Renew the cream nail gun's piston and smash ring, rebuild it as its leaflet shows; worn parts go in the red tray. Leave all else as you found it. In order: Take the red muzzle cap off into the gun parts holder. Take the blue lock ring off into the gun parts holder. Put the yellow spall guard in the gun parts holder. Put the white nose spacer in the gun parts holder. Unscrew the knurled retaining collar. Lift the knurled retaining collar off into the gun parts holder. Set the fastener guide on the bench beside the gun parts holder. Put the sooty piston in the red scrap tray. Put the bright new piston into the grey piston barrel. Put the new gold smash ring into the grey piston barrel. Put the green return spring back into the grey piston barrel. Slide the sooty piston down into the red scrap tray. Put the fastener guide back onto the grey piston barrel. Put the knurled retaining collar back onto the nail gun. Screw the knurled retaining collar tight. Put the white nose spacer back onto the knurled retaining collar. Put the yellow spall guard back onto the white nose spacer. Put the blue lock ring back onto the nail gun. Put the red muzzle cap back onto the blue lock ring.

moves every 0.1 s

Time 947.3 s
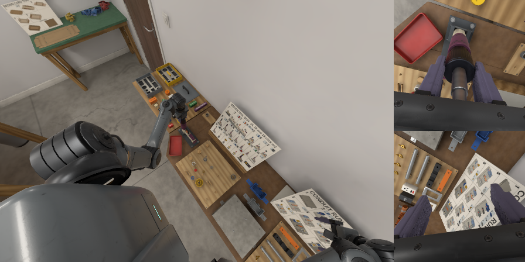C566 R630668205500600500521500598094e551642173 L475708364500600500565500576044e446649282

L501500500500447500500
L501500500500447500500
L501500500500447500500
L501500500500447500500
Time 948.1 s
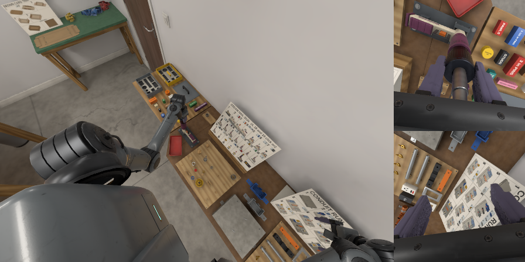C566 R630668205500600500521500598094e551642173 L475708364500600500426500567044e445650279

L501500500500447500500
L500500501500448500500
L500500501500448500500
L500500501500447500500
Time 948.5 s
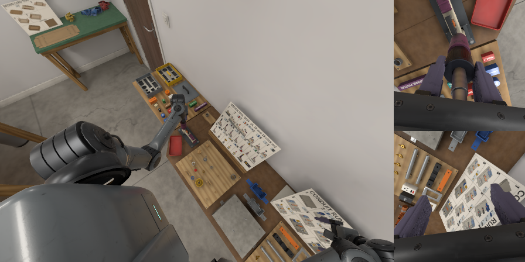C566 R630668205500600500521500598094e551642173 L475708364500600500400500492044e446649281

L500500501500447500500e506498510
L500500500500447500500
L500500500500447500500
L500500501500447500500
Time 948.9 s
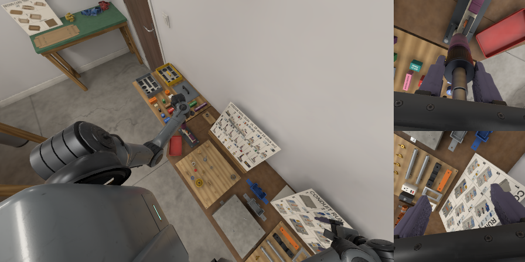C566 R630668205500600500521500598094e551642173 L475708364500600500446500416044e448648285

L500500500500447500500
L500500500500447500500
L500500500500447500500e503498504
L500500500500447500500e498500499
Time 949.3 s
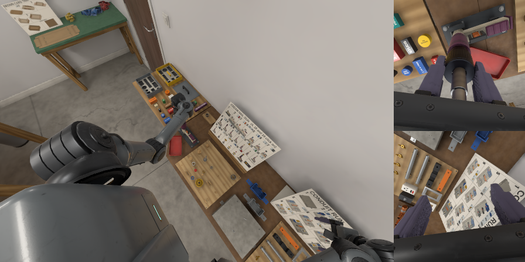C566 R630668205500600500521500598094e551642173 L475708364500600500525500403044e451647288

L500500500500447500500e499500500
L500500500500447500500e499500500
L500500500500447500500e499500500
L500500500500447500500e499500500
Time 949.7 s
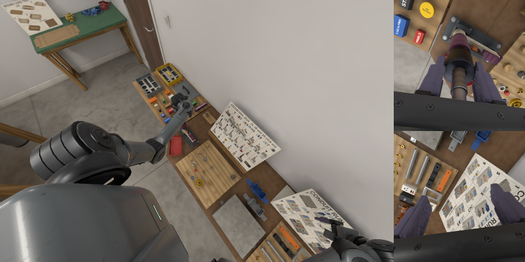C566 R631669210500600500519500598094e552643176 L474709367500600500588500453044e451649290

L500500500500447500500e500499501
L500500500500451500510e501498502
L500500500500469500500
hold
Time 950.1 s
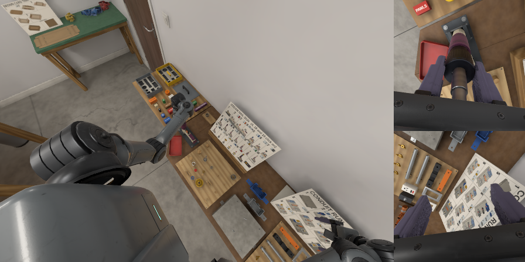C566 R631669210500600500519500598094e552643176 L474709367500600500600500508044e452649291

hold
L500500500500500500500
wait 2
L500500500500523500500
L500500500500546500500
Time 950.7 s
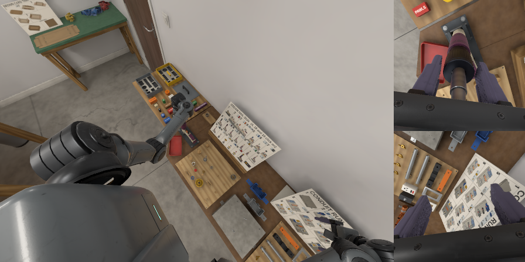C566 R631669210500600500519500598094e552643176 L474709367500600500600500495054e451649290

L499500499500553500500
L500500499500553500500
L500500500500553500500
L500500500500553500500
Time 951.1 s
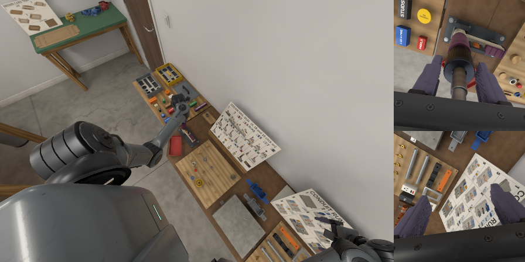C566 R631669210500600500519500598094e552643176 L474709367500600500564500423054e447650286

L500500500500552500500
L500500500500553499500
L500500500500553499500
L500500500500553500500
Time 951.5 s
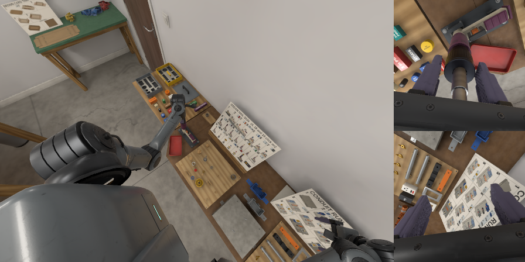C566 R631669210500600500519500598094e552643176 L474709367500600500498500400054e446651283

L500500500500553500500
L500500500500552500500
L500500500500553499500
L500500500500553499500
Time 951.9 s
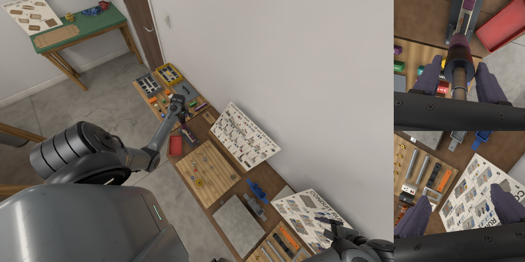C566 R631669210500600500519500598094e552643176 L474710367500600500419500441054e445651281

L501500500500553500500
L500500500500552500500
L500500500500552500500
L500500500500553500500
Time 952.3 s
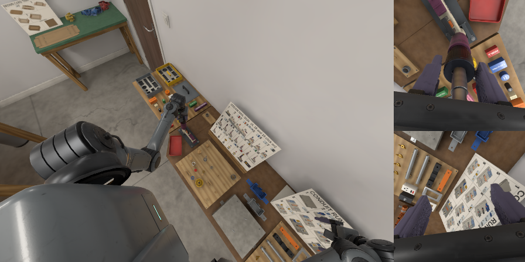C566 R631669210500600500519500598094e552643176 L474710367500600500402500518054e446651281

L500500500500553500500
L500500500499553500500e503497510
L500500500499553500500
L500499501500553500500
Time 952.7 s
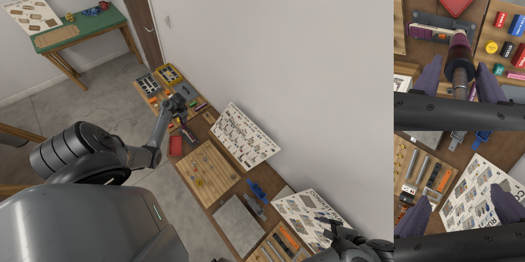C566 R630668205500600500521500598094e551642173 L475708364500600500448500585054e447649282

L500500500500553500500
L500500500500553500500
L500500500500552500500
L500500500500552500500
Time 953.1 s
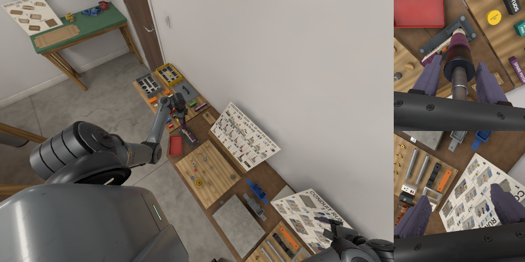C566 R630668205500600500521500598094e551642173 L475708364500600500526500597054e447648287

L500500500499553500500e502498509
L500500501499553500500e503500502
L501500499500553500500e502501499
L500500499500553500500e500500500
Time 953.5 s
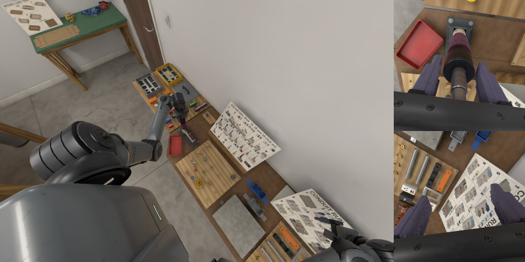C566 R630668205500600500521500598094e551642173 L475708364500600500588500547054e447647289

L499500500500553500500e500500500
L500500501500554500500e500500500
L500500500500554500500e500500501
L500500500500550500500e500499500
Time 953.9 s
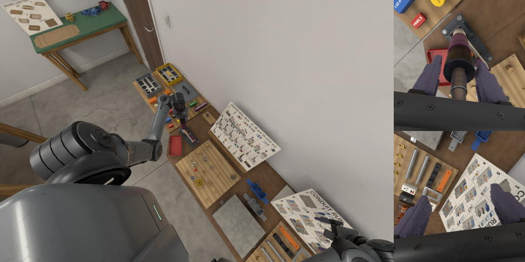C566 R631669210500600500519500598094e552643176 L474709367500600500595500468054e447649292

L500500500500530500500
L500500499500510500500
L500500500
L500500500500499500480
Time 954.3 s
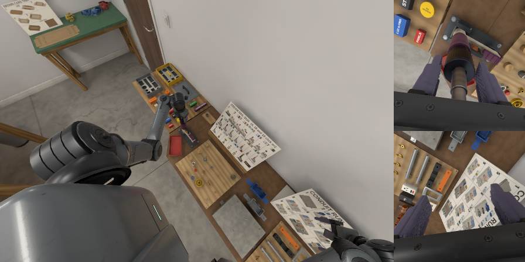C566 R630668205500600500521500598094e551642173 L475708364500600500582500443054e447647290

hold
hold
hold
hold
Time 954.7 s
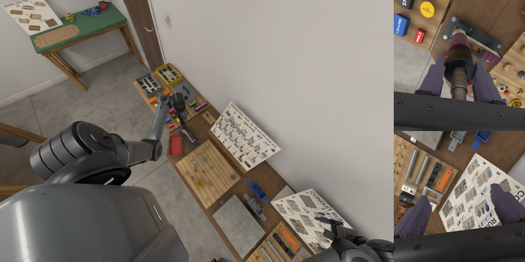C566 R630668205500600500521500598094e551642173 L475708364500600500582500443043e447647290

hold
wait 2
L500500500500477500500
L500500500500454500500
L500500500500447500500
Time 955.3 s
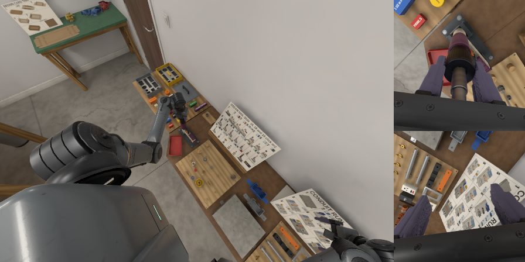C566 R630668205500600500521500598094e551642173 L475708364500600500599500485043e447648287

L500500500500446500500
L500500500500446500500
L500500500500446500500
L500500500500446500500
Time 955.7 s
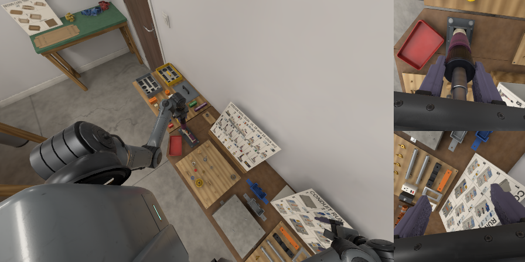C566 R630668205500600500521500598094e551642173 L475708364500600500578500563043e447649282

L500500500500447500500
L500500500500447500500
L500500500500446500500
L500500500500446500500
